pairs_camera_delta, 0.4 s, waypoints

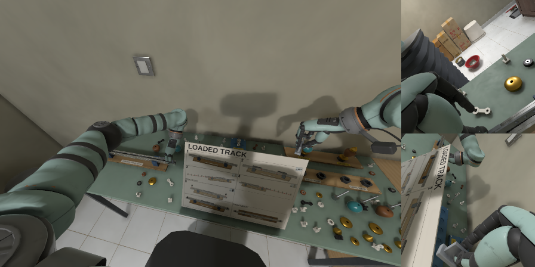R 312 35 415, 1 70 71, -75 -46 47, 0, tips 12 32 104, 14 45 106, 5 38 53. L -150 123 648, -15 73 67, 12 -66 74, 13, tips 13 -21 104, 13 -57 105, 6 -37 62. Base. Head 11 41. Camera 644, -2 -70 -71

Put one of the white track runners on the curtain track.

R: position x=-1 y=+0 z=-1 rotation rx=+0.0 ry=+0.1 rz=-0.1 thumb thumb_x=+2 thumb_y=+9 thumb_z=-2 index index_x=+2 index_y=-10 index_z=-4 middle middle_x=+0 middle_y=+0 middle_z=+0 | L: position x=+6 y=+70 z=-70 rotation rx=+2.6 ry=-3.0 rz=-10.8 grip=+1 thumb thumb_x=+0 thumb_y=+0 thumb_z=+0 index index_x=+0 index_y=+0 index_z=+0 middle middle_x=+0 middle_y=+0 middle_z=+0 | base forward=+0 left=+0 turn_left=+0.0 | head pan=-0.1 tilt=+0.0
